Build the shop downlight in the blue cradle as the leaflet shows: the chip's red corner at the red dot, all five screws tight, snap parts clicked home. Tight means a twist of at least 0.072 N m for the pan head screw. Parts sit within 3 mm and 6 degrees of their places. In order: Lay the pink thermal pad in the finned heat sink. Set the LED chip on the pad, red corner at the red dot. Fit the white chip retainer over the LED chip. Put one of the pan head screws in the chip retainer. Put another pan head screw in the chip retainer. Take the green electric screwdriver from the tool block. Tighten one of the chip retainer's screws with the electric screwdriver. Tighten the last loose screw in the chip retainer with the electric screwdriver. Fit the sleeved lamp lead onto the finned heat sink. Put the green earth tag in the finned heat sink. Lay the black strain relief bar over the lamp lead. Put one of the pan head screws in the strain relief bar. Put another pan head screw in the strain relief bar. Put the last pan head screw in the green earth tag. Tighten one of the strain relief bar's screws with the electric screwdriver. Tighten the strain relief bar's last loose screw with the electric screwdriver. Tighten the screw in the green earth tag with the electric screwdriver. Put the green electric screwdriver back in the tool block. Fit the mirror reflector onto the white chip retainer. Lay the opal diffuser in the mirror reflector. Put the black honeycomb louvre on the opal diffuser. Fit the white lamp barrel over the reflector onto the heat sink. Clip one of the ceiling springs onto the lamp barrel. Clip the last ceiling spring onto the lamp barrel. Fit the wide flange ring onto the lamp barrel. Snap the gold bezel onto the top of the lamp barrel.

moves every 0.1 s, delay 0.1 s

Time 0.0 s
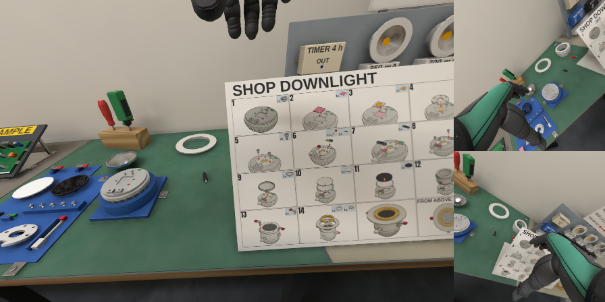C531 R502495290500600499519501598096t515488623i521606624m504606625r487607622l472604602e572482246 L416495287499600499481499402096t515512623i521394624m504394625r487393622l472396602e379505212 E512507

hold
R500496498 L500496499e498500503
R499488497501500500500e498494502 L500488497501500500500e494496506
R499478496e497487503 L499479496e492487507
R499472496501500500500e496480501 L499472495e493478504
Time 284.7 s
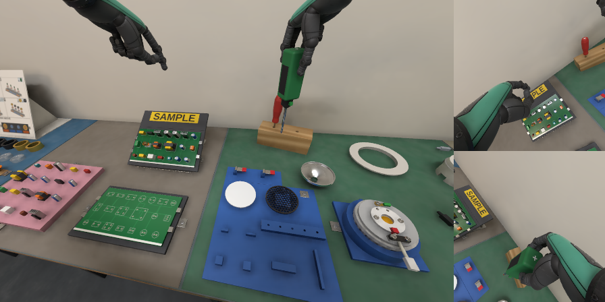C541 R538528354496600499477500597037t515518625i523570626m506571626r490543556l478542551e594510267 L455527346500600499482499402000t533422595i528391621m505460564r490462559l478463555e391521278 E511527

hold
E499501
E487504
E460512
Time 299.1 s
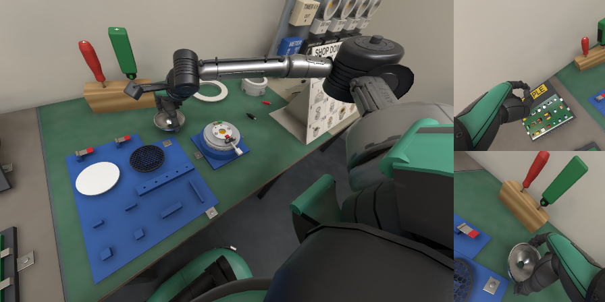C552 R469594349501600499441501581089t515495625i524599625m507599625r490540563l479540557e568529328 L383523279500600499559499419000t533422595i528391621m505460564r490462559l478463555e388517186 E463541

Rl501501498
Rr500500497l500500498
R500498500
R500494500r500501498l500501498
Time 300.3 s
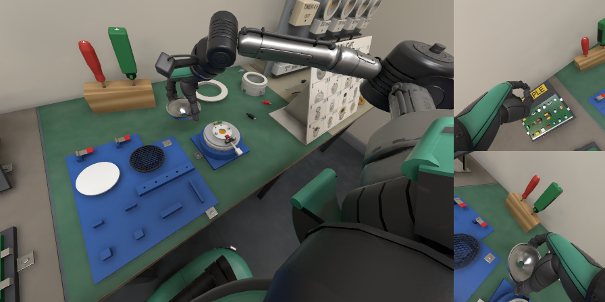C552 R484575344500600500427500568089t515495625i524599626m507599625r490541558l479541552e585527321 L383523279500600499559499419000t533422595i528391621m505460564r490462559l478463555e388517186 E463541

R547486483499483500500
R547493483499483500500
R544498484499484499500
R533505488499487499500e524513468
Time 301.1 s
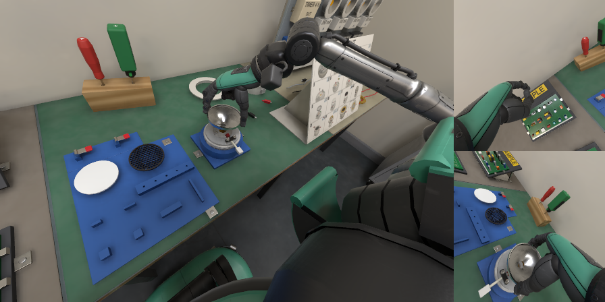C552 R510572334500600499409501541089t515495625i524599626m507599625r490541558l479541552e611534296 L383522279500600499559499419000t533422595i528391621m505460564r490462559l478463555e388517186 E463541

hold
R500500500
hold
hold
hold
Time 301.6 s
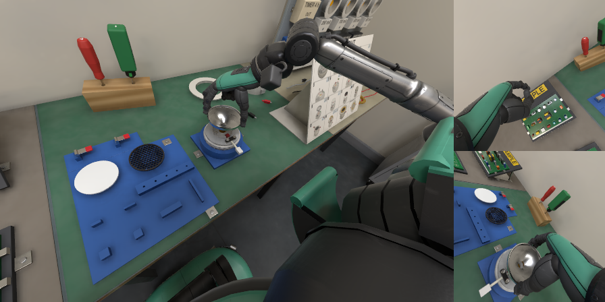C552 R510572334501600499409501541089t515495625i524599626m507599625r490541558l479541552e611534297 L383522279500600499559499419000t533422595i528391621m505460564r490462559l478463555e388517186 E463541

R501505499500499501500
R501510499
R501511499
R500508499
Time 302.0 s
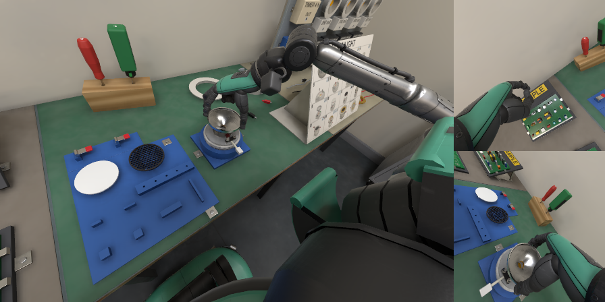C552 R510575334500600499408500540089t515495625i524599626m507599625r490541558l479541552e611534296 L383522279500600499559499419000t533422595i528391621m505460564r490462559l478463555e388517186 E463541

hold
R500501500t499507501r500501499
hold
hold
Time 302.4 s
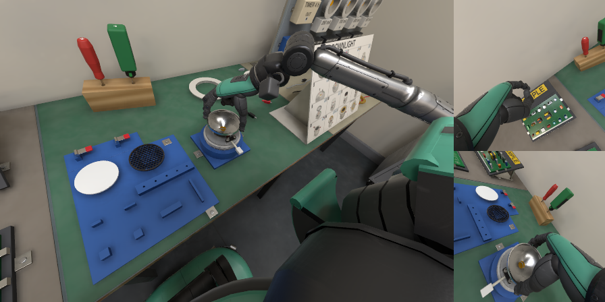C552 R510576334500600499408500540089t515495624i524599626m507599625r490542557l479541552e611534296 L383522279500600499559499419000t533422595i528391621m505460564r490462559l478463555e388517186 E463541

hold
Rt500504500i500498500m500498500
Rt501500500i500501500m500499500
Rt500499500m500501500
Rt500498500i500502500m500502500
Rt500498500i500502500m500502500
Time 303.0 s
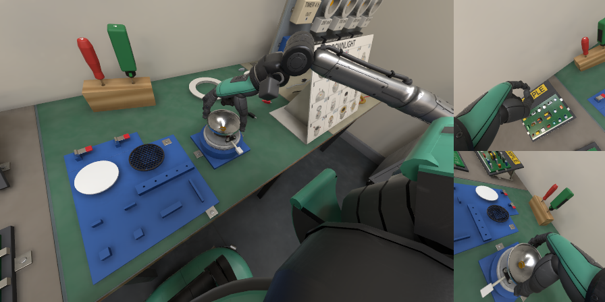C552 R510576334500600499408500540092t515494624i524601625m507600625r490542557l479541552e611534296 L383522279500600499559499419000t533422595i528391621m505460564r490462559l478463555e388517186 E463541

Rt500498500i500503500m500503500
Rt500496499i500503499m500505500r500499502l500499502
Rr500499504l501498503
Rl500498505
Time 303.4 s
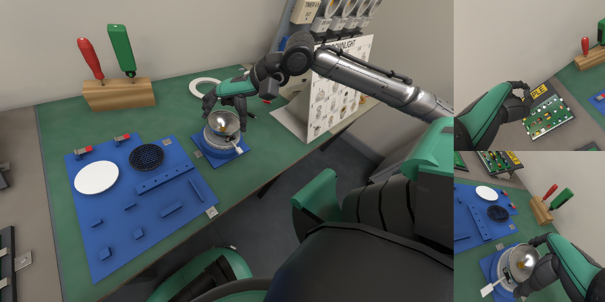C552 R510576334500600499408500540096t514490623i524602626m507605625r490541559l479540554e611534296 L383522279500600499559499419000t533422595i528391621m505460564r490462559l478463555e388517186 E463541

Rr500498504
Rt501499500r500498503l500500503
Rr500499503
Rl501500502
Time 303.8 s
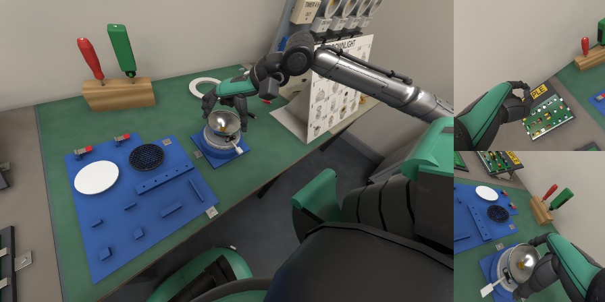C552 R510576334500600499408500540096t515488623i524602626m507606625r490539563l478539558e611534296 L383522279500600499559499419000t533422595i528391621m505460564r490462559l478463555e388517186 E463541

Rr500500502l500500501
Rm499500500r500500502l500500501
Rr500501501
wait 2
R500496500
R500491500t500502501i500499500m500496501
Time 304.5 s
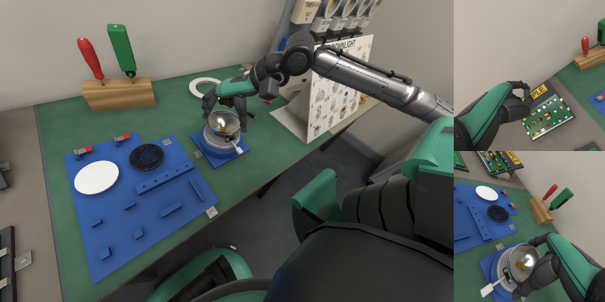C552 R510576334500600499408500540096t515488623i524602626m506606625r491540566l479539560e611534296 L383522279500600499559499419000t533422595i528391621m505460564r490462559l478463555e388517186 E463541

R500489500t500508501i500494500m500491500
R500490500501500500500t500512501i500492499m500488500
R500494500t500504501i500503499m500499500
R500497500t500507502i500502500m500499501r500500498l500500498
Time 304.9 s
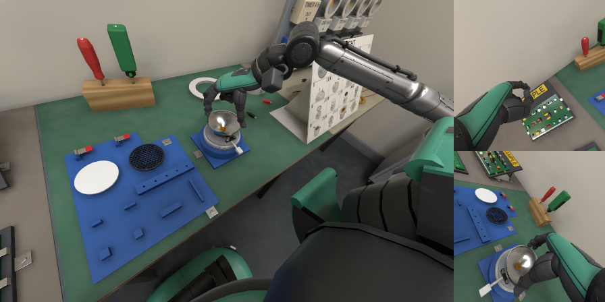C552 R510572334500600500408500540084t515496624i524594626m506596625r491540566l479539560e611534296 L383522279500600499559499419000t533422595i528391621m505460564r490462559l478463555e388517186 E463541

Rt500499500i500497500m500496500r499500500l501500500
Ri500497500m500496500
Rt499498498i500498499m500496499l500500501
Rt499502499i500498499r500500501
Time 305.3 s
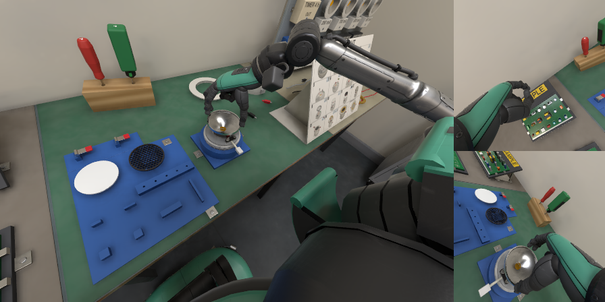C552 R510572334500600500408500540082t515497625i524595626m506594625r490540566l479539560e611534296 L383522279500600499559499419000t533422595i528391621m505460564r490462559l478463555e388517186 E463541

Rt500504500
Rt500505500i500499500m500498500r500500499l500500499
Rt500502500m500500501r501500500l501500500
Rr501500500
Rr500500501
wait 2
R501504500
R501509500
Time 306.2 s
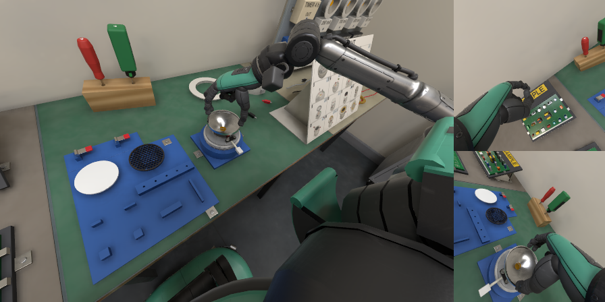C552 R510572334500600499408500540076t515502624i524592625m506592626r490540566l479539560e611534296 L383522279500600499559499419000t533422595i528391621m505460564r490462559l478463555e388517186 E463541

R500511500
R500511500
R500514500
R501516500m501501500
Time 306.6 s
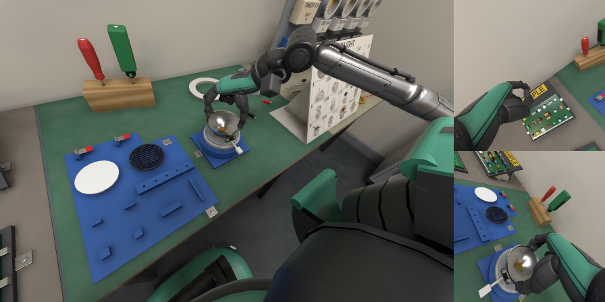C552 R510574335499600501408499540078t514500624i524592625m506592625r490540566l479539560e611534296 L383522279500600500559500419000t533422595i528391621m505460564r490462559l478463555e388517187 E463541

R501515500m501501501
Rt501505501
Rm501498503
Rt501506501m501497503
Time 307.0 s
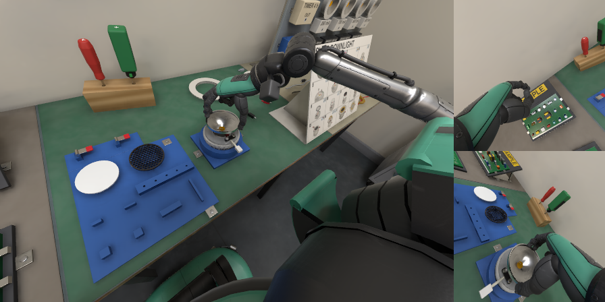C552 R510575335497600502408497540081t514498624i524593625m506594623r490540566l479539560e612534295 L383522279500600500559500419000t533422595i528391621m505460564r490462559l478463555e388517187 E463541

Rt501507501
R500513500t501508501i500498500m501497503
R500515500m501497504
Rt501509501
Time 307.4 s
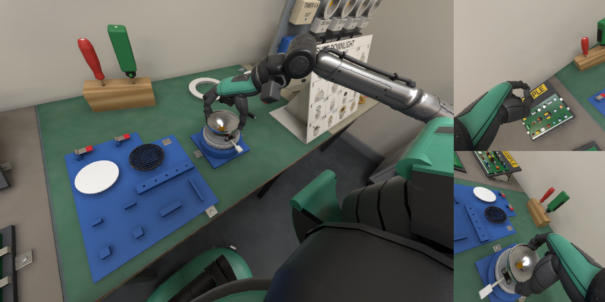C552 R510575335496600503408495540081t515497624i524592625m506594624r490540566l479539560e612534295 L383522279500600500559500419000t533422595i528391621m505460564r490462559l478463555e388517187 E463541

R501515499t501510501m500497504
Rt501511501
Rm500496504
Rt502511501
R500515500t502512501
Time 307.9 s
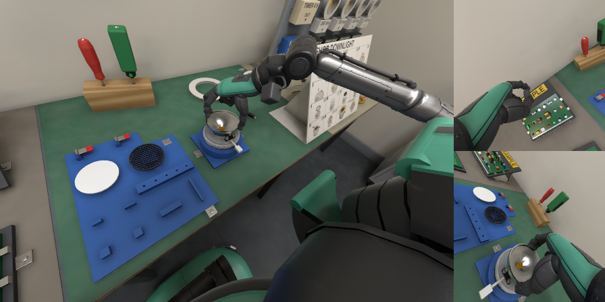C552 R510575335496600503408495540080t515498624i524592625m506594624r490540566l479539560e612535294 L383522279500600500559500419000t533422595i528391621m505460564r490462559l478463555e388517187 E463541

R500510500i500499501m501495504
R500505500t502512502
R500499500t502512501m501494503
R500494500t501509501i500501500m500499501
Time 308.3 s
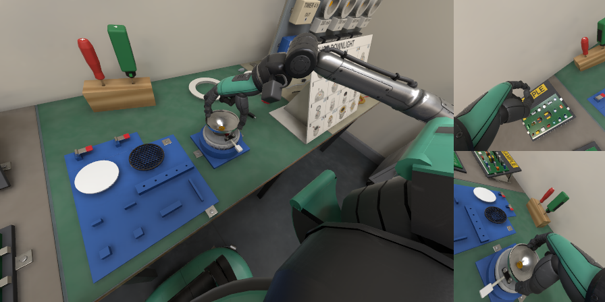C552 R510574335497600502408496540078t515500625i524592626m507595627r490540566l479539560e612534294 L383522279500600500559499419000t533422595i528391621m505460564r490462559l478463555e388517187 E463541

R499491500i500499500m500498499r500500498l500500499
R499489500t500508500i500498500m499498498r500500497l500500497
R499493499t500505500r500500497
Rt499493499i500502499r500500501l500500501
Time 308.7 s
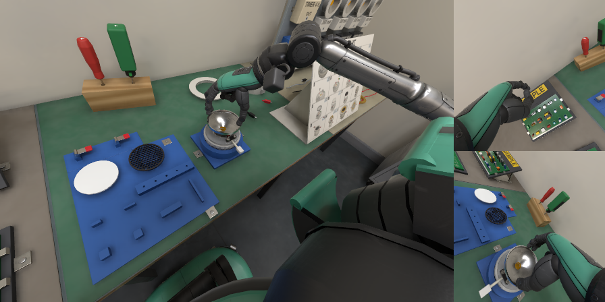C552 R510571334499600500408499540069t516508625i524591626m506593626r490540565l479539559e611534295 L383522279500600499559499419000t533422595i528391621m505460564r490462559l478463555e388517186 E463541

R500500500m500500499l500500502
hold
Rt500498500r500500501
hold
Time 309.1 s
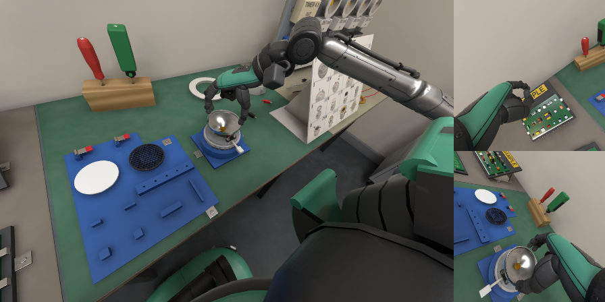C552 R510571334500600500408500540076t515501624i524593625m506592625r490540566l479539559e611534296 L383522279500600499559499419000t533422595i528391621m505460564r490462559l478463555e388517186 E463541

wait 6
R496490497500498500500t500495500i500505500m500505500
R489481494500495500500t500489499i500507501m500511500
R474487487500489500500t500488498i500511499m500513500
R460502480500484499500i500508499
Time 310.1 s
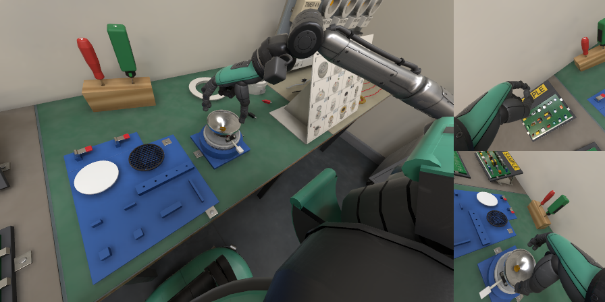C552 R507566333500600500407500536091t515494624i524599626m506600625r490540566l479539559e608532301 L383522279500600499559499419000t533422595i528391621m505460564r490462559l478463555e388517186 E463541

R452512476500481499500
R451515476500480500500t500498500
R451516476500480501500
R451517475500480501500e457493532
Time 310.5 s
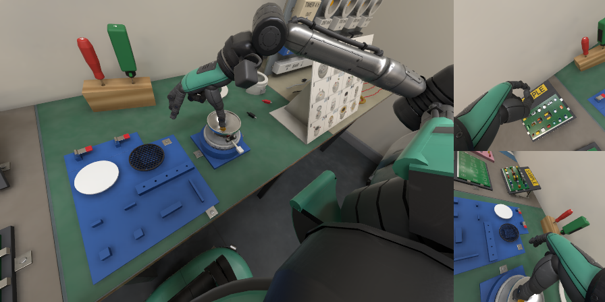C552 R491570324501600500401501513096t515488623i524606624m506606625r490540566l479539559e598530312 L383522279500600499559499419000t533422595i528391621m505460564r490462559l478463555e388517186 E463541

R451517474500480501500
R452516475500480501500
R452518475500480501500
R451516475500480501500
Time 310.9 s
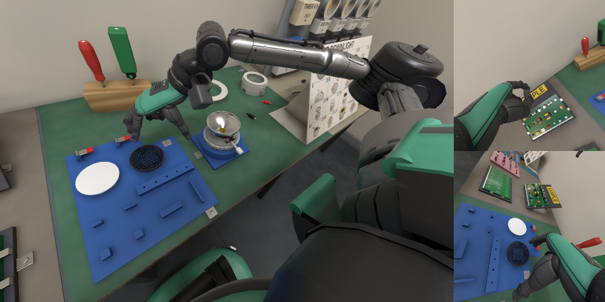C552 R469578313501600499402501482096t515488623i524606624m506606625r490540566l479539559e573529327 L383523279500600499559499419000t533422595i528391621m505460564r490462559l478463555e388517186 E463541

R451516475500480501500e442504515
R451516475500480501500e440505510
R452517476500480501500e442509505
R456517477500481501500e445512499
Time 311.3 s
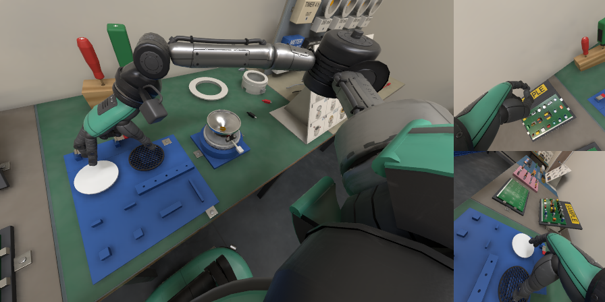C552 R450584303501600499411501455096t515488623i524606624m506606625r490540566l479539559e549531331 L383522279500600499559499419000t533422595i528391621m505460564r490462559l478463555e388516186 E463541

R469521483500487501500
R483522491500493501500
R494516498
hold
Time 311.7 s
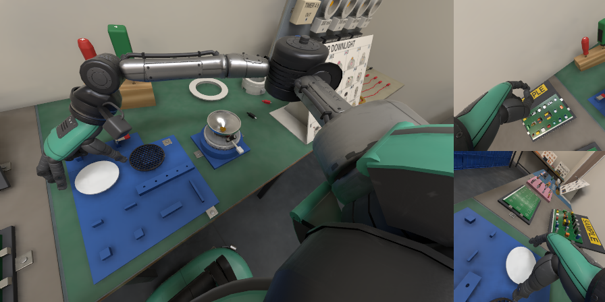C552 R438593297501600499419500441096t515488623i524606624m506606625r490540566l479539559e537536330 L383522279500600499559499419000t533422595i528391621m505460564r490462559l478463555e388517186 E463541

hold
hold
hold
hold
hold
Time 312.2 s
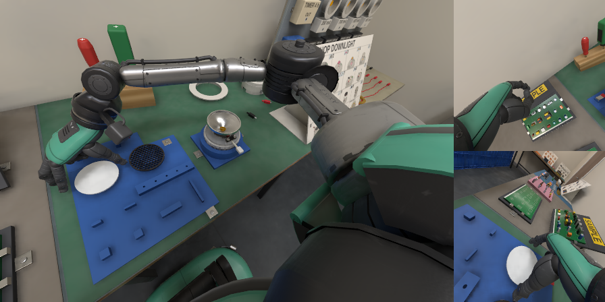C552 R438594297500600499419500441096t515488623i524606624m506606625r490540566l479539559e537536330 L383522279500600499559499419000t533422595i528391621m505460564r490462559l478463555e388517186 E463541

R500503499
R500505499
R500507499
R500506500
R500505500
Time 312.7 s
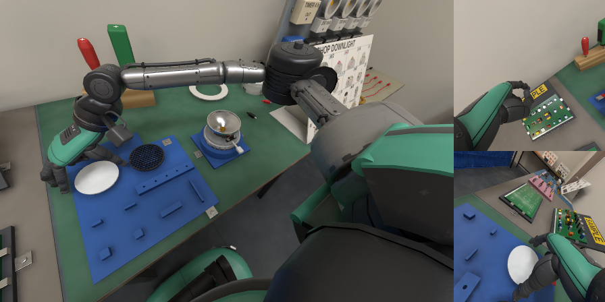C552 R438595297500600499419500441096t515488623i524606624m506606625r490540566l479539559e537537330 L383522279500600499559499419000t533422595i528391621m505460564r490462559l478463555e388517186 E463541

R500503500
hold
hold
hold
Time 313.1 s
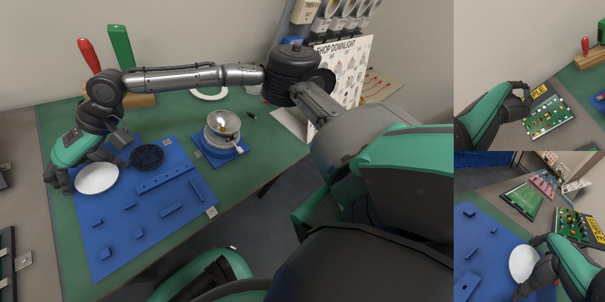C552 R438597297500600499419500441096t515488623i524606624m506606625r490540566l479539559e537538330 L383522279500600499559499419000t533422595i528391621m505460564r490462559l478463555e388517186 E463541

hold
Rt500507501i500497501m500497500
Rt500509501i500495501m500495500
Rt500508501m500495500
Rt500506500i500495500m500495500
Rt500506500i500495500m500495500
Rt500506500i500495500m500495500
